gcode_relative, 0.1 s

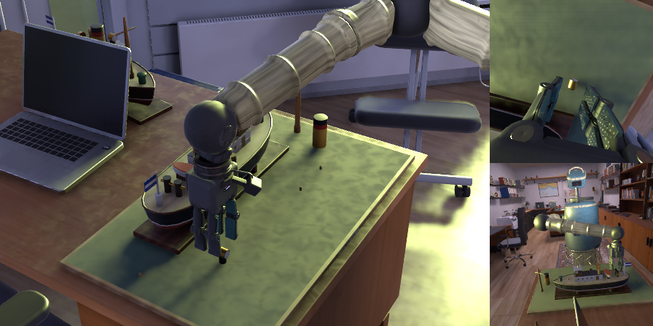R 601 338 811, 1 -1 -100, -29 96 -1, 42. Camera -207 948 1657, 63 -53 -56, -65 -76 -2

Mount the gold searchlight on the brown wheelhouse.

G91 G1 X-0.1 Y0.0 Z-2.3
